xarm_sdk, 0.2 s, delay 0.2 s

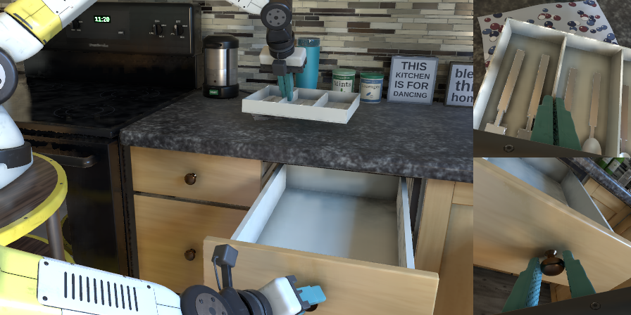R 739 57 43, 36 85 -37, 71 1 71, 31. L 575 689 228, 4 49 -87, 100 -8 0, 2. Camera 811 -546 484, -28 90 -33, 96 30 1
right.set_servo_cartesian([739.1, 57.2, 42.8, 117.9, -37.0, 139.2])
right.set_gripper_position(239)
left.set_servo_cartesian([575.3, 689.0, 228.2, -179.8, -29.7, 85.4])
left.set_gripper_position(19)

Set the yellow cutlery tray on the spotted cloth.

right.set_servo_cartesian([741.2, 51.7, 42.5, 118.0, -36.7, 138.6])
right.set_gripper_position(0)
left.set_servo_cartesian([546.0, 756.5, 229.0, -179.8, -30.1, 101.8])
left.set_gripper_position(2)
